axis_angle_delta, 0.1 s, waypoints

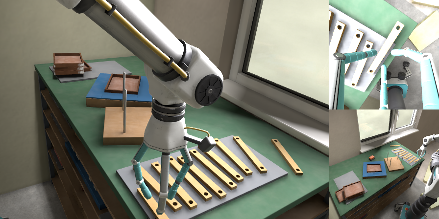R 142 -642 859, 0 0 -100, -88 47 0, 39, tips 0 -26 199, 22 13 200, -23 13 200. Base. Camera -258 -841 1290, 80 41 -44, 49 -87 8

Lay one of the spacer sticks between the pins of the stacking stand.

position: -0.1 0.1 -1.8; rotation: -0.28 -0.09 0.96 0.2; gripper: 4.0; thumb: 0.0 0.0 0.0; index: 0.0 0.0 0.0; middle: 0.0 0.0 0.0
base: 0.0 0.0 -0.1
